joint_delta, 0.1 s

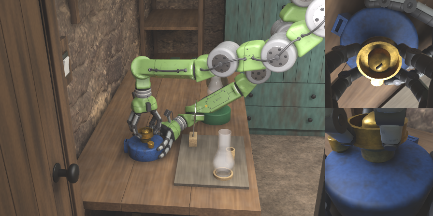R joints -5 14 9 35 121 -49 -21, 633 16 30, 67 71 -21, 72 -69 0, 126, tips 19 -76 145, 18 74 146, -18 73 147, -18 -74 146. L joints -17 44 20 20 149 101 -160, 640 24 93, 0 0 -100, -83 -55 0, 44, tips 19 30 146, 18 -30 146, -18 -29 146, -18 30 146. Torso joints 811. Base. Camera 381 1345 825, 13 -89 -43, -99 -13 -3

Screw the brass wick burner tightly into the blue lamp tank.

R502505496496502493498493t500517505i500457507m501464506r500549506 L501512487494505493493485t499488497i500519495m500518495r500480495 B500500500
